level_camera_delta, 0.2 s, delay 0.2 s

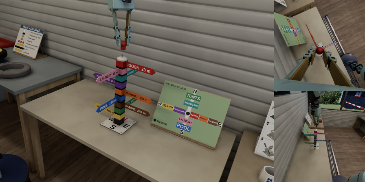R -53 296 1200, 10 98 -18, -91 2 -42, 33. Camera 839, 4 44 90, 100 -8 0

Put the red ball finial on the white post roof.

R496518515491495499488
